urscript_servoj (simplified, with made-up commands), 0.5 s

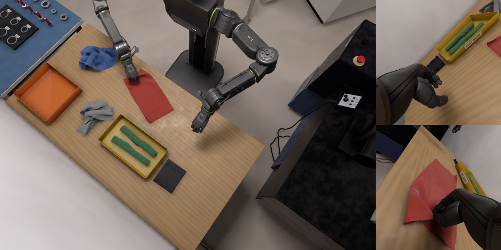R joints 105 47 -128 112 -97 24 -170, 486 -117 834, 0 1 -100, 55 84 1, 0, tips 14 35 103, 18 45 106, 2 41 104, -11 39 103, -23 40 91. L joints 120 67 -122 97 85 -51 27, 571 360 971, 0 0 -100, -100 9 0, 27, tips 13 -20 104, 17 -59 106, 3 -59 105, -11 -59 102, -23 -61 92. Torso joints 650. Base. Camera 877 506 2095, -24 -16 -96, -55 84 0
right: servoj([1.8255, 0.8133, -2.2309, 1.9464, -1.6999, 0.4195, -2.9632])
right: rq_move(255)
right: set_thumb([0.014, 0.035, 0.103])
right: set_index([0.018, 0.045, 0.106])
right: set_middle([0.002, 0.041, 0.104])
right: set_ring([-0.011, 0.039, 0.103])
right: set_little([-0.023, 0.040, 0.091])
left: servoj([2.1031, 1.1732, -2.1335, 1.6964, 1.4765, -0.8864, 0.4785])
left: rq_move(170)
left: set_thumb([0.013, -0.020, 0.104])
left: set_index([0.017, -0.059, 0.106])
left: set_middle([0.003, -0.059, 0.105])
left: set_ring([-0.011, -0.059, 0.102])
left: set_little([-0.023, -0.061, 0.092])
set_torso([0.650])
set_base([0.000, 0.000, 0.0000])

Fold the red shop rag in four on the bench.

right: servoj([1.8846, 0.8119, -2.2092, 1.9810, -1.6941, 0.4777, -2.9350])
right: set_thumb([0.018, 0.068, 0.082])
right: set_index([0.015, 0.021, 0.093])
right: set_middle([0.004, 0.033, 0.100])
left: servoj([2.1049, 1.1754, -2.1334, 1.6989, 1.4757, -0.8878, 0.4789])
left: set_thumb([0.013, -0.019, 0.104])
